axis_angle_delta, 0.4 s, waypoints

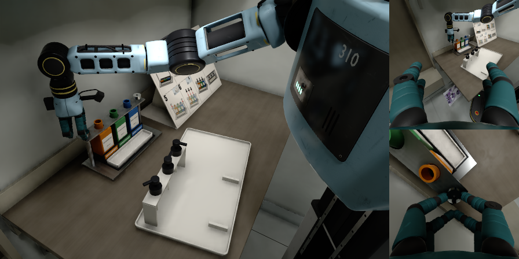R 603 -278 1009, 0 0 -100, -24 97 0, 18, tips 18 -17 129, 19 18 130, -19 4 126, -19 -5 126. L 326 284 1237, 37 -85 -37, -92 -37 -8, 112, tips 19 66 131, 19 -66 131, -19 -66 131, -19 66 131. Base. Camera 337 321 1506, -9 -77 -63, -100 7 5

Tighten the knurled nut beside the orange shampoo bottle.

right position: 0.1 -0.6 0.0; rotation: -0.01 0.00 -1.00 17.9; gripper: 0.3; thumb: 0.1 2.9 -1.6; index: 0.0 -4.4 -3.1; middle: 0.0 -3.0 -2.4; ring: 0.0 3.0 -2.4
left position: 0.0 0.0 0.0; rotation: -0.28 0.96 -0.05 0.1
base: 0.0 0.0 0.0
